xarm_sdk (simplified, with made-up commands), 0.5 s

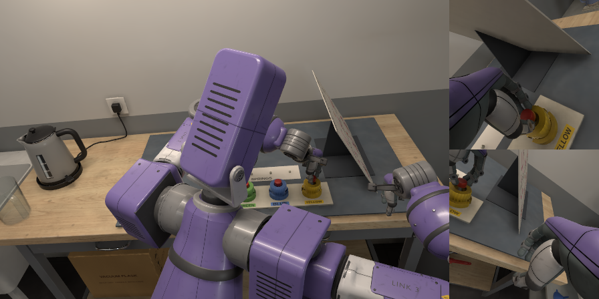R 441 -303 121, 1 0 -100, 96 29 1, 28, tips 15 25 124, 24 68 125, 6 68 125, -10 40 66. L 499 -64 92, 0 0 -100, -100 0 0, 17, tips 15 -30 124, 24 -62 125, 7 -63 125, -10 -42 56. Base. Camera -308 -353 855, 63 50 -59, 54 -83 -12
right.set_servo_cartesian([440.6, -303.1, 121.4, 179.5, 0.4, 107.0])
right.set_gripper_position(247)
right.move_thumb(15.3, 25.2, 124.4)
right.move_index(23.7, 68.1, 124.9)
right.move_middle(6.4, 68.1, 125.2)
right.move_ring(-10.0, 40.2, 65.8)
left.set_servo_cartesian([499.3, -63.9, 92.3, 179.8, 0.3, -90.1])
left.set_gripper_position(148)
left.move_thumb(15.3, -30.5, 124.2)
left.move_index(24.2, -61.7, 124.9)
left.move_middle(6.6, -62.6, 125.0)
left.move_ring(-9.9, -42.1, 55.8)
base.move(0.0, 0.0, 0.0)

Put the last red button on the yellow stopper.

right.set_servo_cartesian([440.6, -303.1, 121.3, 179.5, 0.4, 107.0])
right.set_gripper_position(248)
right.move_thumb(15.4, 25.5, 124.7)
right.move_index(23.6, 67.7, 124.9)
right.move_middle(6.3, 67.5, 125.1)
right.move_ring(-10.0, 40.1, 65.4)
left.set_servo_cartesian([498.8, -63.1, 86.2, 179.8, 0.3, -90.1])
left.set_gripper_position(20)
left.move_thumb(15.8, -40.0, 121.6)
left.move_index(23.1, -57.2, 123.4)
left.move_middle(6.5, -58.3, 123.5)
base.move(0.0, -0.2, 0.0)
